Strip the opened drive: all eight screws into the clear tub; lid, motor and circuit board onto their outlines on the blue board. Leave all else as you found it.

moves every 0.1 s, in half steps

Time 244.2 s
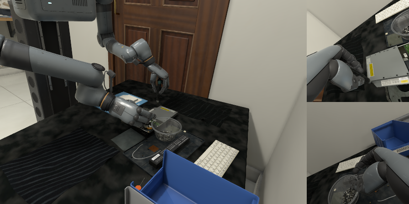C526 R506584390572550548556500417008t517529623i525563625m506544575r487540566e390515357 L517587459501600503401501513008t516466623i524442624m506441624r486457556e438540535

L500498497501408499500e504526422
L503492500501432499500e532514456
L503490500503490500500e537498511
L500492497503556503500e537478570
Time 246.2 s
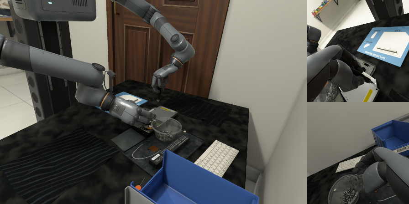C526 R506584391572550548556500417008t517529623i525563625m506544575r487540566e390515357 L518587460496600499594504534008t516466623i524442624m506441624r486457556e502504537

L503500500496610504500
L501498499496610501500
L497500500496610499500
L497500500496596499500
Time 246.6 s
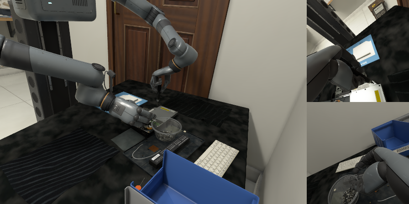C526 R506584390572550548556500417008t517529623i525563625m506544575r487540566e390515357 L518587460495600499593504464008t516466623i524442624m506441624r486457556e507505522

L497502500497566497500
L497504500499536496500
R501500501 L497504500499514499500
L500502500
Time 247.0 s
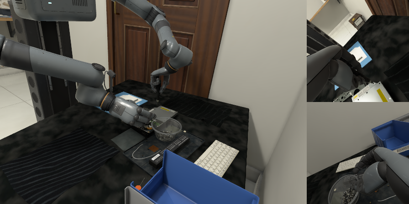C526 R507584391572550548556500417008t517529623i525563625m506544575r487540566e390515357 L518587461496600498576502436008t516466623i524442624m506441624r486457556e508506518

R500500500
L499500499
L499500499
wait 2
L501498501
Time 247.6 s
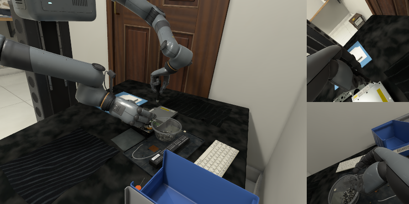C526 R507584391572550548556500417008t517529623i525563625m506544575r487540566e390515357 L518588460496600498577502436008t516466623i524442624m506441624r486457556e508506518

L501496501
hold
L500502500
hold
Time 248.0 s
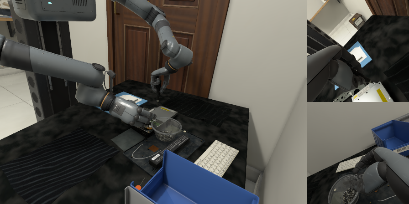C526 R507584391572550548556500417008t517529623i525563625m506544575r487540566e390515357 L518587461496600498577502436008t516466623i524442624m506441624r486457556e508506518

hold
hold
L500496500
Le504492501
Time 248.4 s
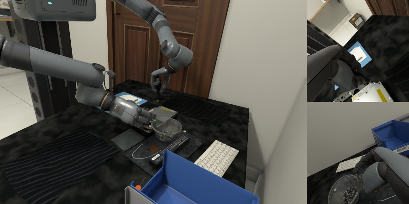C526 R507584391572550548556500417008t517529623i525563625m506544575r487540566e390515357 L518587461496600498577502436008t516466623i524442624m506441624r486457556e508506518

L500498500
L499502501
Lt506464482
hold
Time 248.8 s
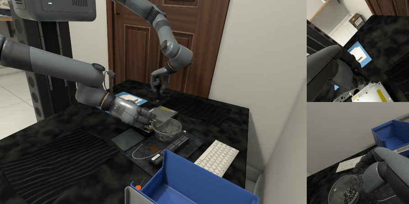C526 R507584391572550548556500417008t517529623i525563625m506544575r487540566e390515357 L518588461496600498577502436008t516466623i525442624m506441624r486457556e508505518

hold
L501498499
L501496499
L499498499
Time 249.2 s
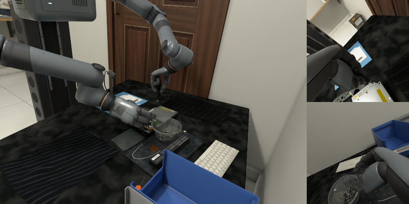C526 R507584391572550548556500417008t517529623i525563625m506544575r487540566e390515357 L518587461496600498577502436008t516466623i525442624m506441624r486457556e508505518

L500502500
hold
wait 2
L499498499
L497496500
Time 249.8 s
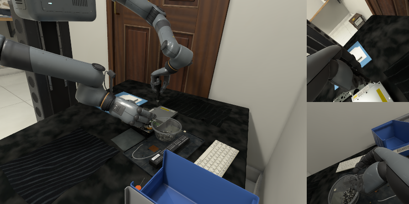C526 R507584391572550548556500417008t517529623i525563625m506544575r487540566e390515357 L518588460496600498577502436008t516466623i525442624m506441624r486457556e508505518

L499498501
L500502500
hold
hold
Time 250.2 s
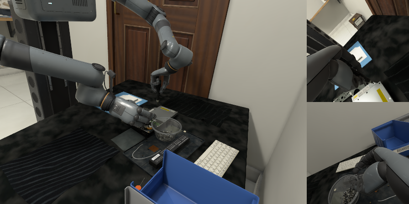C526 R507584391572550548556500417008t517529623i525563625m506544575r487540566e390515357 L518588460496600498577502436008t516466623i525442624m506441624r486457556e508505518

L500500500
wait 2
L500498500
L499496501
L500498503
L501502501
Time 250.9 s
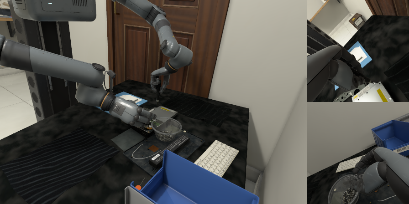C526 R507584391572550548556500417008t517529623i525563625m506544575r487540566e390515357 L518587461496600498577502436008t516466623i525442624m506441624r486457556e508505518

hold
hold
hold
L499498499
L499496499
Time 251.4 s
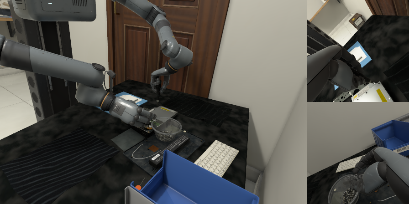C526 R507584391572550548556500417008t517529623i525563625m506544575r487540566e390515357 L518588461496600498577502436008t516466623i525442624m506441624r486457556e508505518

hold
L500502500
hold
hold
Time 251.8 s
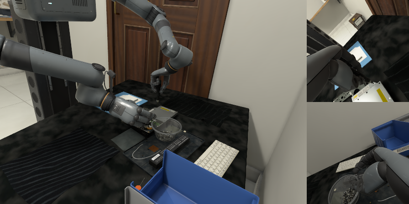C526 R507584391572550548556500417008t517529623i525563625m506544575r487540566e390515357 L518588460496600498577502436008t516466623i525442624m506441624r486457556e508505518

hold
L499498501
L499496501
L501498501
L501502501
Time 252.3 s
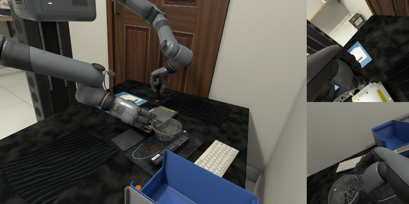C526 R507584391572550548556500417008t517529623i525563625m506544575r487540566e390515357 L518587461496600498577502436008t516466623i525442624m506441624r486457556e508505518

L500502500
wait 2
L500498500
L500496500
L500498500
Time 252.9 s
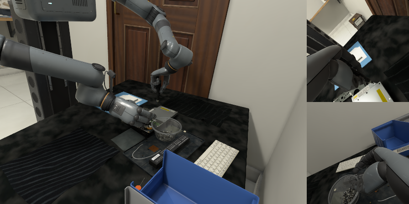C526 R507584391572550548556500417008t517529623i525563625m506544575r487540566e390515357 L518587461496600498577502436008t516466623i525442624m506441624r486457556e508505518

L500502500
hold
hold
hold
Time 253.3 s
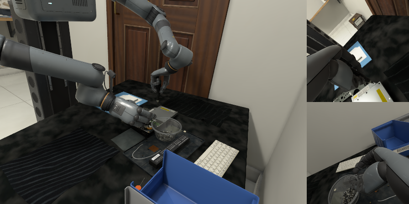C526 R507584391572550548556500417008t517529623i525563625m506544575r487540566e390515357 L518588461496600498577502436008t516466623i525442624m506441624r486457556e508505518

L499502499500482500500
L499504499501458499500
L499502501501430499500
L499500504499406499500
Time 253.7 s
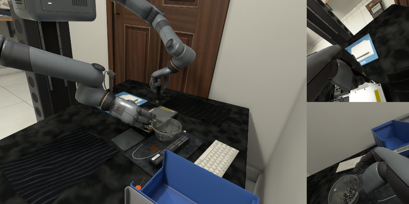C526 R506584391572550548556500417008t517529623i525563625m506544575r487540566e390515357 L517588460498600498596501470008t516466623i525442624m506441624r486457556e507506522

L499500504499396499500
L499500501500394500500e474486575
L497500500500392500500
L496500499499392499500
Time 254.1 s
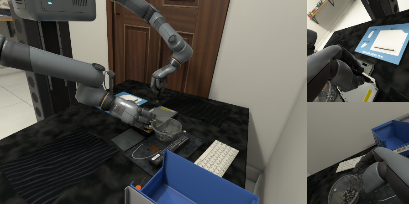C526 R507584391572550548556500417008t517529623i525563625m506544575r487540566e390515357 L517588461500600497592501539008t516466623i525442624m506441624r486457556e501503538

L496500499499394499500
L496500496499396499500
L494500494500404497500
R499500499 L494500494500414497500e457494547
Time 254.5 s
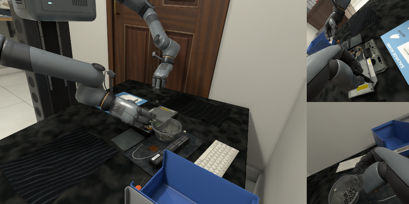C526 R506584391572550548556500417008t517529623i525563625m506544575r487540566e390515357 L516588460503600499532500595008t516466623i525442624m506441624r486457556e493497553

L500500497499420499500e442524542
L504500501497424500500
L503500503499422499500e400580525
L504500504500416497500
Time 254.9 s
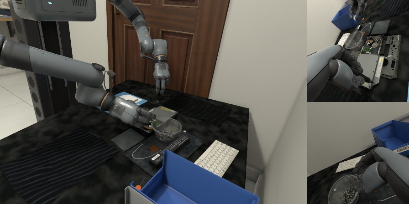C526 R506584390572550548556500417008t517529623i525563625m506544575r487540566e390515357 L517587460502600500473501596008t516466623i525442624m506441624r486457556e478507560

L503502503500406497500
L497502497501396496500
L496502496501392496500
L499502493503392497500
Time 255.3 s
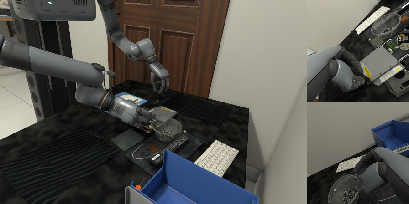C526 R506584391572550548556500417008t517529623i525563625m506544575r487540566e390515357 L517587459502600501419501559008t516466623i525442624m506441624r486457556e448532549

L500502494503392497500
L500502497503392497500e455546383
L500498497501408499500e506526422
L503492497501432499500e535514456
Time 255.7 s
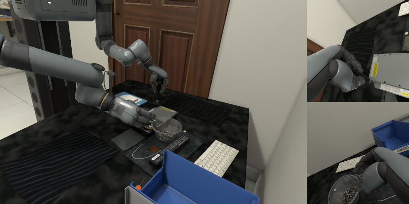C526 R506584390572550548556500417008t517529623i525563625m506544575r487540566e390515357 L517586459500600503402501481008t516466623i525442624m506441624r486457556e437543526

L503490500503488500500e538498510
L500492497503556503500e536478569
L499496499503598506500e543460604
L500496497500610506500
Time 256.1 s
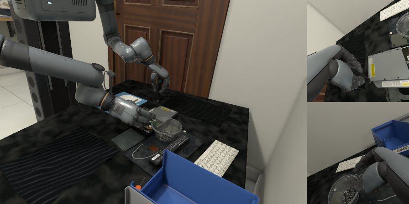C526 R506584391572550548556500417008t517529623i525563625m506544575r487540566e390515357 L517585459500600505403499524008t516466623i525442624m506441624r486457556e446539537

L501498499499610507500e576428603
L501498501497610506500
L504496504496604507500
L507496507494598506500
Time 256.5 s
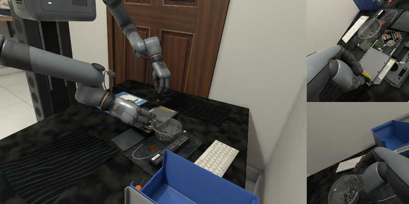C526 R506584391572550548556500417008t517529623i525563625m506544575r487540566e390515357 L518586459500600504449496586008t516466623i525442624m506441624r486457556e466521556

L509496506493592504500
L504496499494586503500e624380490
L500494492496582504500
L497496494496582504500
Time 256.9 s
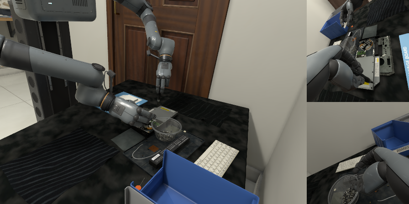C526 R506584390572550548556500417008t517529623i525563625m506544575r487540566e390515357 L518586459500600502511498599008t516466623i525442624m506441624r486457556e490497556

L493496493496584504500
L494498497496590504500
R501498501 L501500504494600506500
R500500500 L504500504493608507500
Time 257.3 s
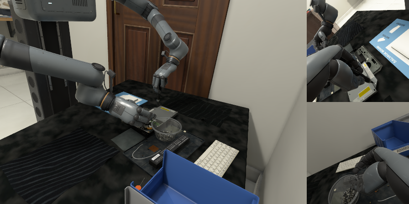C526 R506584391572550548556500417008t517529623i525563625m506544575r487540566e390515357 L518587460498600500573502569008t516466623i525442624m506441624r486457556e499499545

L504498501494610506500
L503498500496610504500
L501498499494610503500
L500500500496610501500e526506422
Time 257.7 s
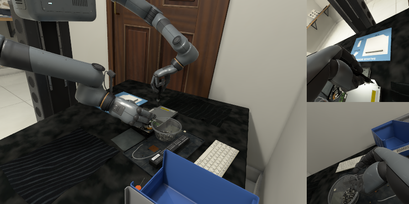C526 R506584390572550548556500417008t517529623i525563625m506544575r487540566e390515357 L518587460495600498600505494008t516466623i525442624m506441624r486457556e505505528

L499500501496610499500
L500500500497596497500
L496502499497566497500
L496504499497538497500
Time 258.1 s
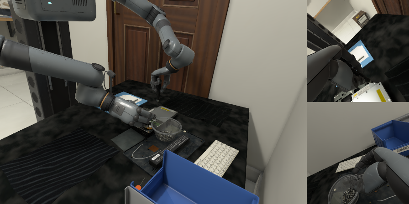C526 R506584390572550548556500417008t517529623i525563625m506544575r487540566e390515357 L518587460496600499581503441008t516466623i525442624m506441624r486457556e508505518

L497504500
R501500501 L499502501
R500500500 L500502500
hold
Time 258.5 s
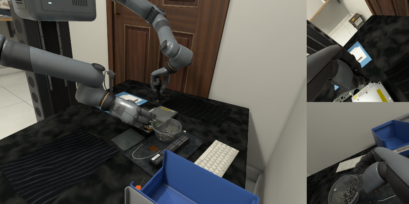C526 R506584391572550548556500417008t517529623i525563625m506544575r487540566e390515357 L518588461496600498576502436008t516466623i525442624m506441624r486457556e508505518

hold
hold
L499496499
hold
hold
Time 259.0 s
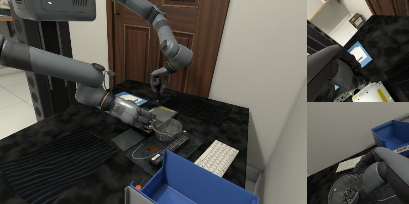C526 R506584391572550548556500417008t517529623i525563625m506544575r487540566e390515357 L518587460496600498576502436008t516466623i525442624m506441624r486457556e508505518

L500502500
hold
hold
L500500500
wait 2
L500498500
L500496500
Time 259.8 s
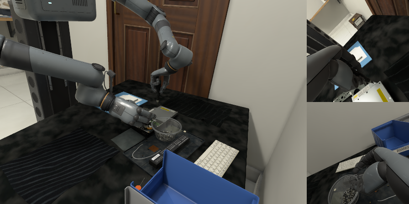C526 R506584391572550548556500417008t517529623i525563625m506544575r487540566e390515357 L518588460496600498576502436008t516466623i525442624m506441624r486457556e508505518

hold
L500502500
hold
hold
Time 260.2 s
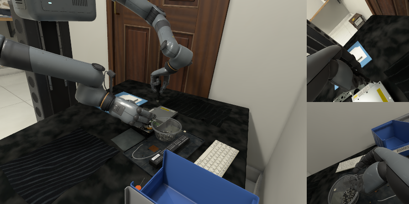C526 R506584391572550548556500417008t517529623i525563625m506544575r487540566e390515357 L518588460496600498576502436008t516466623i525442624m506441624r486457556e508505518

hold
L501496501
hold
L500498500
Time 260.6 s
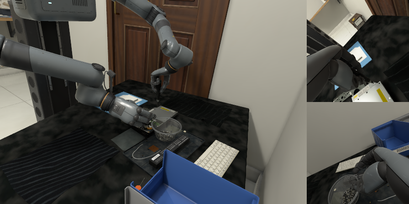C526 R506584391572550548556500417008t517529623i525563625m506544575r487540566e390515357 L518587460496600498576502436008t516466623i525442624m506441624r486457556e508505518

L499502501
hold
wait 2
L500498497
L500496497
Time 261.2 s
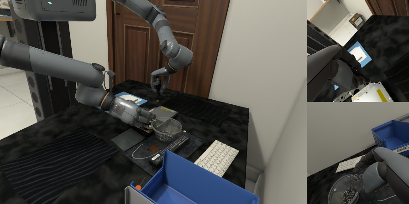C526 R506584391572550548556500417008t517529623i525563625m506544575r487540566e390515357 L518587460496600498576502436008t516466623i525442624m506441624r486457556e508505518

L500498500
L500502500
hold
hold
